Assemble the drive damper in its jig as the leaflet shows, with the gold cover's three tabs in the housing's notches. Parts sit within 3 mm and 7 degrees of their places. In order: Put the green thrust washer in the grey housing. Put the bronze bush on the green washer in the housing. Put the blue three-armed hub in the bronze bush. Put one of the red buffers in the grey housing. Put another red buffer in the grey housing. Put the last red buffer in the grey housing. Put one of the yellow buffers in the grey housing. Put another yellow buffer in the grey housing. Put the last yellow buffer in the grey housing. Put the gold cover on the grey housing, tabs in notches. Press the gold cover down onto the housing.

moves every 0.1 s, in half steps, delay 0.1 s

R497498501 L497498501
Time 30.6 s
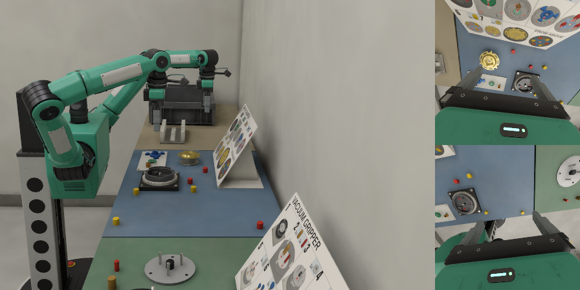C519 R452607617500600501508501400110e374578574 L491618727500600501508501400110e420577787

R497494503 L497496501
R497486503e504488501 L497488501e503492499
R497476503e504476501 L497476503e502478501
R497466501e504466501 L497466503e502468501
R497458501e504460501 L497458503e503464499
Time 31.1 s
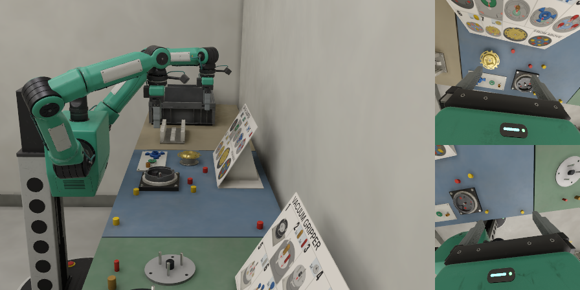C519 R452603617500600501508501400110e374575575 L491614727500600501508501400110e420575787

R497450501e505456504 L497450501e503460497
R497448503e505454504 L497448501e504460495
R497450503e505456504 L497450501e503460497
R497454503e504458501 L497456503e503460497
R497460501e504458501 L499462504e503462499
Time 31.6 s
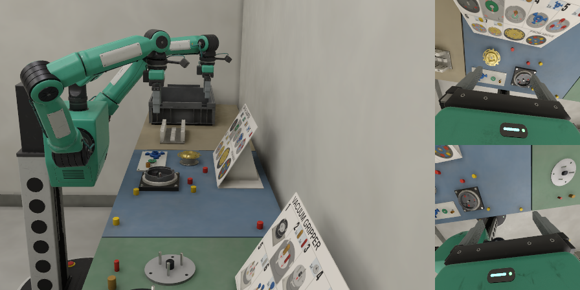C519 R452589617500600501508501400110e374562575 L491600727500600501508501400110e420561787

R497460501e504458501 L499460502e503462499
R497458501e504458501 L497456501e503462499
R497458503e504458501 L497458503e503460499
R497458503e504458501 L497458503e503460499
R497456503e504458501 L497456503e503462499
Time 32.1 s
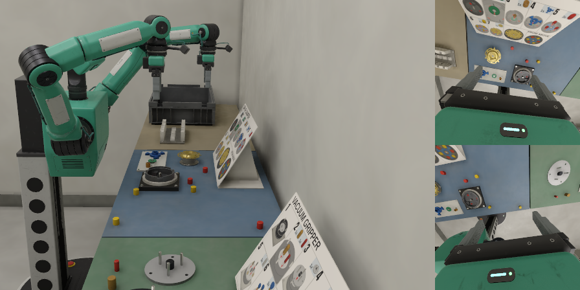C519 R452578617500600501508501400110e374551575 L491589727500600501508501400110e420550787

R499458502e504458501 L497458501e504462499
R497458501e504458501 L497460501e504462499
R497456503e504458501 L497458503e503460499
R497456503e504458501 L497458503e503460499
R497456503e504458501 L497456503e503460499
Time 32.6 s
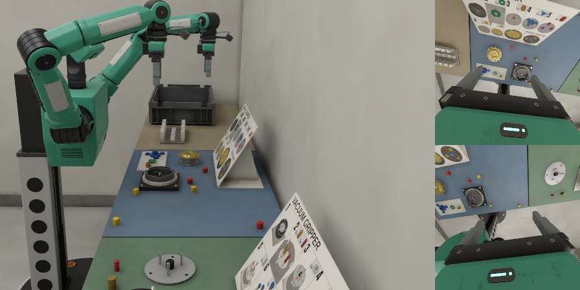C519 R452567617500600501508501400110e374539575 L491578727500600501508501400110e420539787

R497456501e504458501 L497456501e503462497
R497458501e504458501 L497458501e503462497
R497460503e504458501 L497460501e504462499
R497464503e504458499 L497464503e504460501
R497472503e503466497 L497474503e503466503
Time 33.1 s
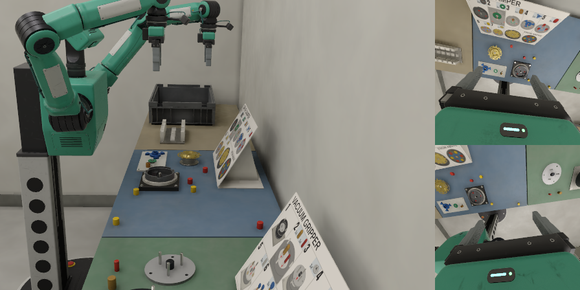C519 R452556617500600501508501400110e374528575 L492568727500600501508501400110e420528787

R497482503e503478497 L497484503e504480501
hold
hold
hold
B500496499
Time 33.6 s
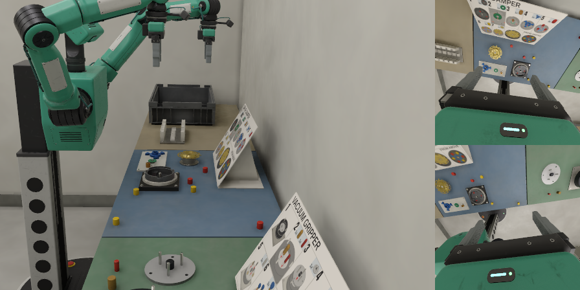C519 R452555617500600501508501400110e374526574 L492566727500600501508501400110e420525787

B500489496
B500479492
B499470488
B499461484
B498455481
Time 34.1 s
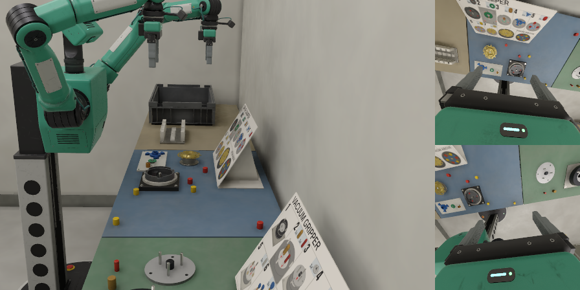C519 R450554605500600500505500400110e371525566 L493566714500600500505500400110e423525777

B498447479
B498442477
R496498499 B498437475
B498435474
B498433473
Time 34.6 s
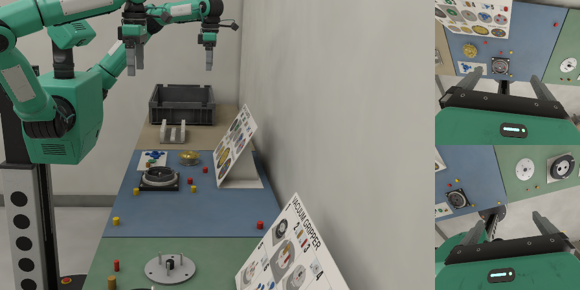C519 R442554565500600501496501400110e361525535 L494566670500600501497501400110e430525742

B497432472
B497433474
B497435474
B498440476
L498498506 B498445478
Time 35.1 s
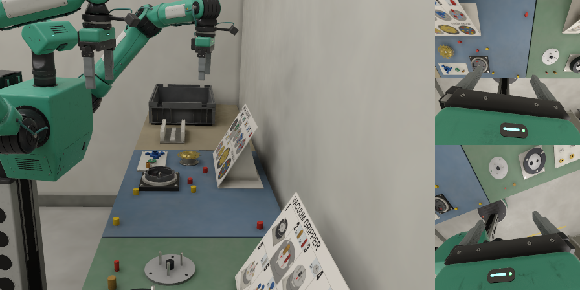C519 R427555515500600501485501401110e341526492 L490566614501600501486501401110e434525689

B499450480
B499457482
B499466486
B499474490
B500483494
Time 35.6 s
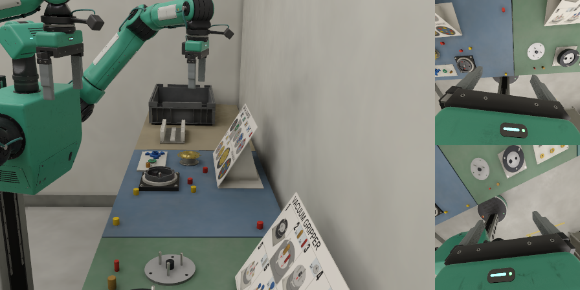C519 R417555489500600501480501402110e330525471 L485566584501600501480501402110e434525663

B500493497
hold
hold
hold
hold
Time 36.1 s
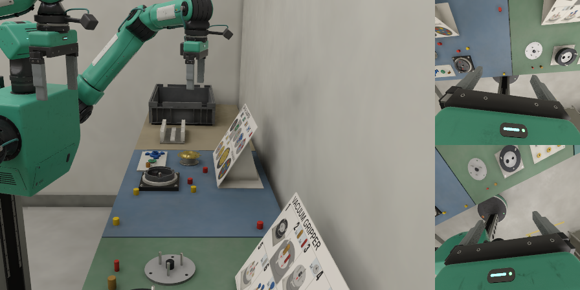C519 R416554489500600500479501402110e329525469 L485566583500600500480500402110e434525660

hold
hold
hold
hold
L491518525500496500460
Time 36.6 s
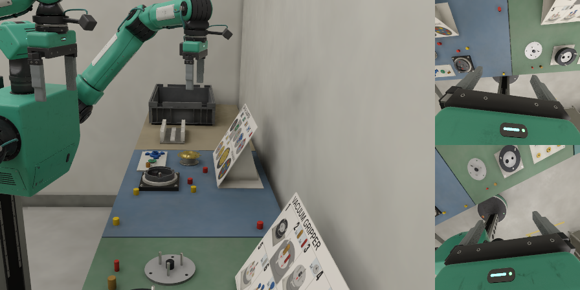C519 R416554488500600501479501402110e329525469 L485566582500600501479501402110e434525660

L484540545500490500460
R497498503 L479558567500486500460
L477568579500482500476e489506581
L475572582500482500500
L474572580500482500500e501532587
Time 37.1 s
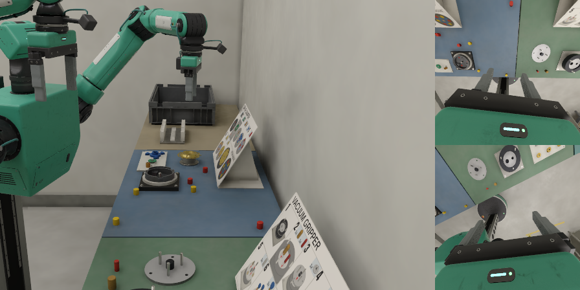C519 R416554488500600501479501402110e329525469 L480582599501600501493501400063e431526680

L475572576499482502500
L475574578499482502500
L475572578500482500500e501548583
L472574579500482500500e500554585
L475572578500484500500e498558580
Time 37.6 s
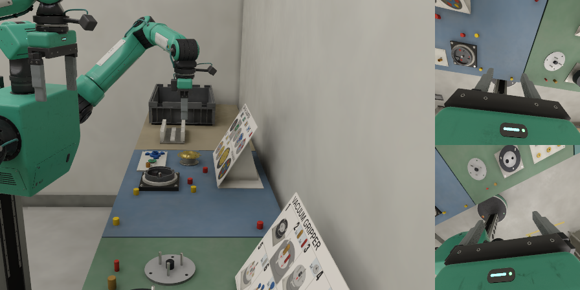C519 R416554488500600501479501402110e329526469 L474602620500600500510500400063e431538703

L475572578500482500500e493566580
L473572577500482500500e494578576
L475574578502482501500e488578576
L475574578502482501500e482584574
L473572577500482500500e472586573
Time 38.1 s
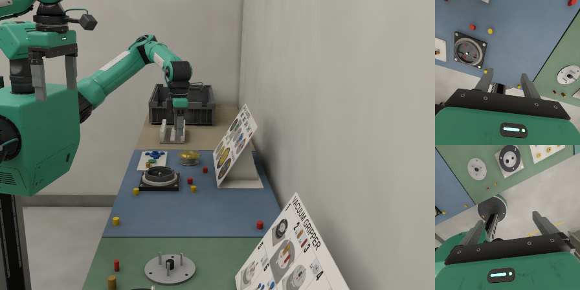C519 R416554488500600501479501402110e329526469 L468622641500600500526500403063e427559725

L473574577500482500500e467592571
L475572576500482500500e461592563
L473574577500482500500
L473572577500482500500e441586554
L473570577502482501500e437584548
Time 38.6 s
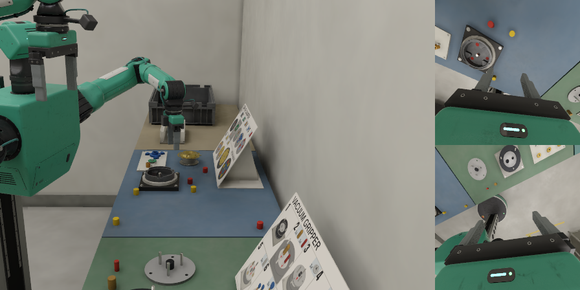C519 R416554488500600501479501402110e329526469 L461643662500600500542499409063e414584743

L472572579502482501500e428580543
L472568579500484500500
L470566579500484500500
L470566581502482501500
L469562582502482501500
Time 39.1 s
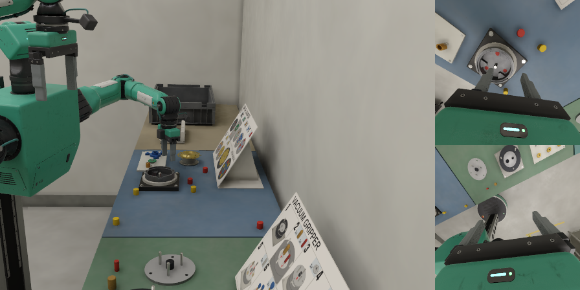C519 R416554488500600501479501402110e329526469 L454662684500600500557500418063e391604753

L468552586500482500500
L466540590500484500500
L463522595500488500500
L461506601501492498500
L456500601e402540485
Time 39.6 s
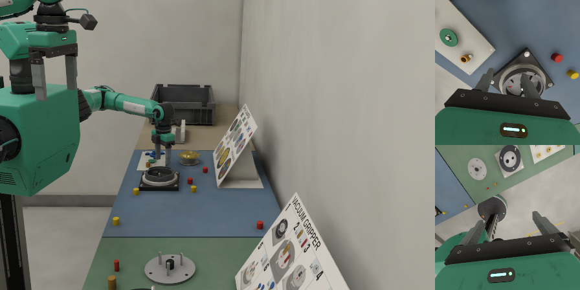C519 R416554488500600501479501402110e329526469 L446671707500600499566499425063e368615755

L457498599e411536482
L455498599e421530479
L452500595e427520479
L455508580e439512481
L462516559e455508484
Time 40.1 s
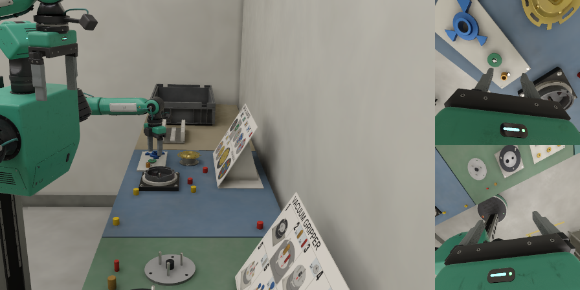C519 R416554488500600501479501402110e329525469 L433672735500600499567499426063e340625748

L478522533e478506490
L490522509
L498514499
hold
hold
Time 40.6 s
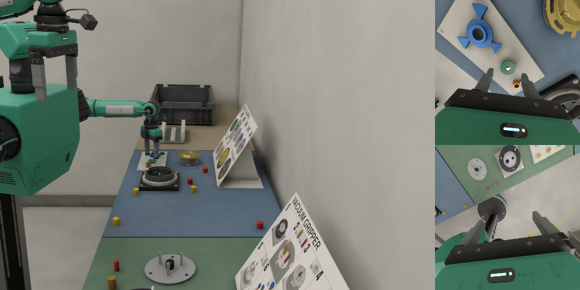C519 R416554488500600501479501402110e329525469 L430677740500600500567500426063e337625747

hold
hold
hold
L499496497
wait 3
L499512502
L502526505
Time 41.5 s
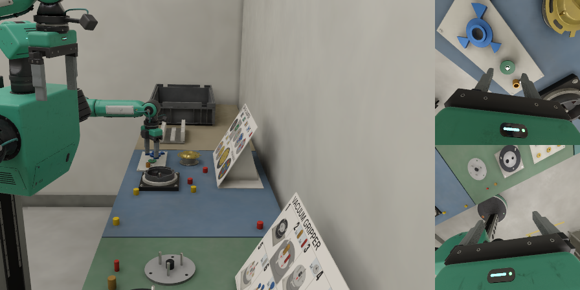C519 R416554488500600501479501402110e329525469 L430677740500600500567500426063e337625747

L501530503e504504499
L500524500e503506499
L498516499500498500500e500502500
L496510499e500502500
L498504499500500500500
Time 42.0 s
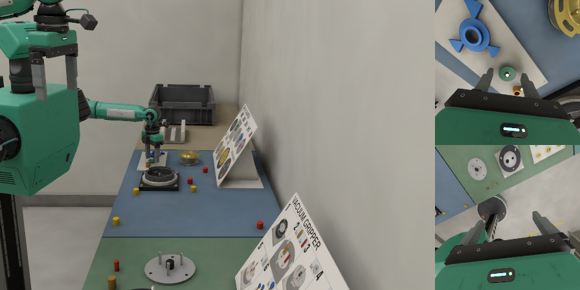C519 R416554488500600501479501402110e329525469 L431684740500600500567500426063e338626747

hold
hold
L498498499500500500460
L498496499500500500460
L498498499500500500460
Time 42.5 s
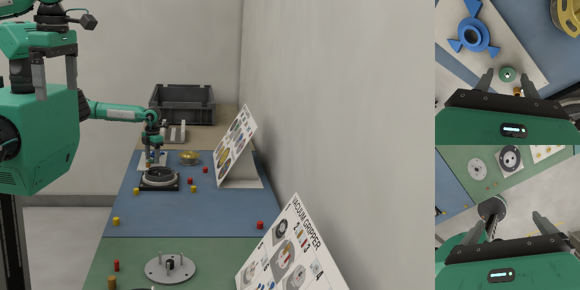C519 R416554488500600501479501402110e329525469 L431684740499600500567500426050e338626747

L498498499500500500461
L498494499
L498476499
L498456495501502498500e498498499
L504440476501512498500e509496503
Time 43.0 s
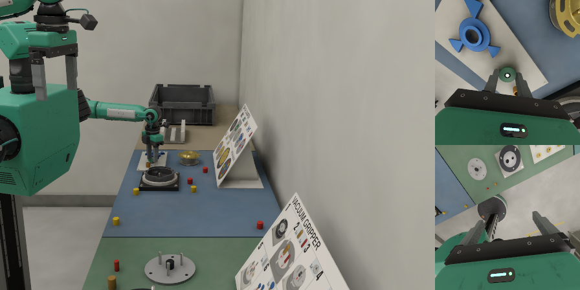C519 R416554488500600501479501402110e329525469 L431681740499600500567500426038e338625747

L511434451500524500500e522492510
L519452426500530500500e537486515
L523478409500530500500e551482518
L525494403499530502500e563480520
L525498403498530499500e568480517
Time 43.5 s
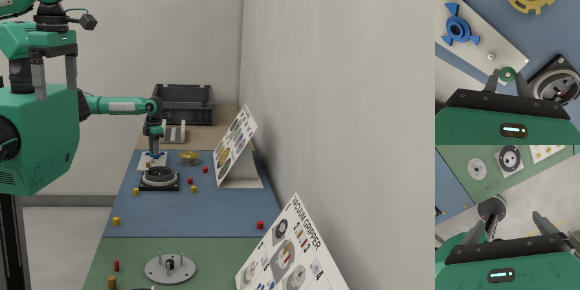C519 R416554488500600501479501402110e329525469 L435670725500600500551500414038e345622750

L525498403498528499500e577476516
L524498400498530499500e586470515
L524496400498530499500e598460511
L525498403498530499500e604456507
L523498415498530499500
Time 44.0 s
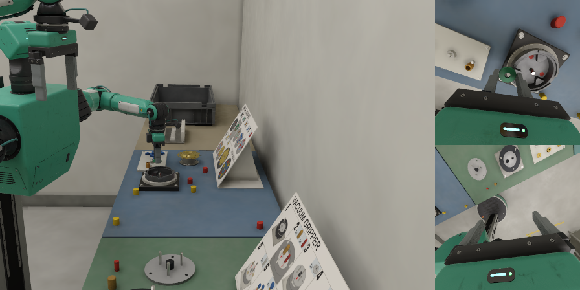C519 R416554488500600501479501402110e329526469 L443670696500600500522500402038e373612755

L518498430498526499500
L508510458500516500500
L500518487
L498514499
hold
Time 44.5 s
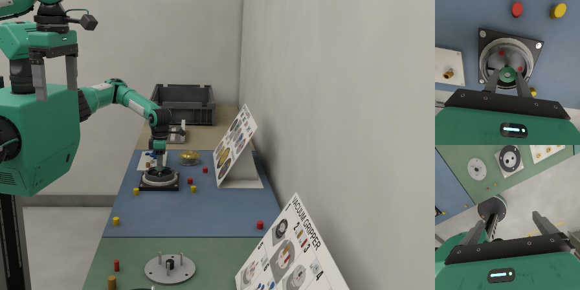C519 R416554488500600501479501402110e329526469 L446672684499600500506500400038e386606754

hold
hold
L501508503
L501518504
L499522504
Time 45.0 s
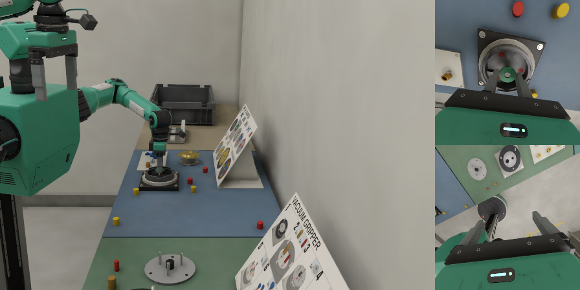C519 R416554488500600501479501402110e329526469 L446675684499600500506500400038e386606754

L499520502
L500522500
L500526500
L500524500
L500514500
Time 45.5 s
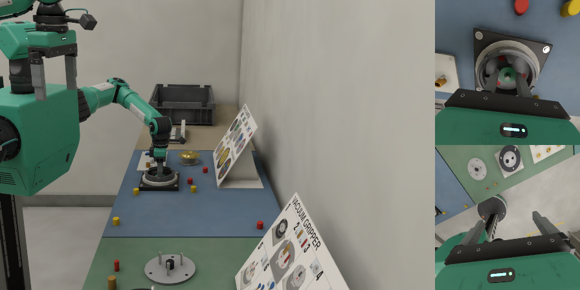C519 R416554488500600501479501402110e329526469 L446682684499600500506500400038e388605754

L498506499
hold
hold
L498500499500500500510
L498500499500500500507
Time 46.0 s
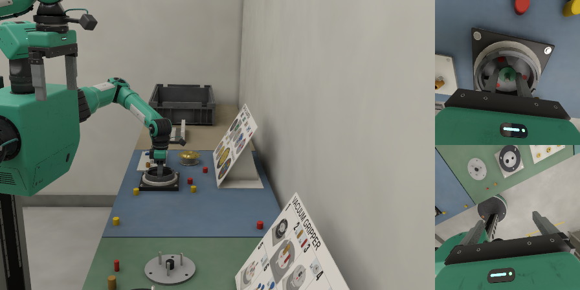C519 R416554488500600501479501402110e329526469 L446682684499600500506500400040e388605754

L498494499
L498462499
L496430505e476500507
L481438531e442510509
L468466561500500500497
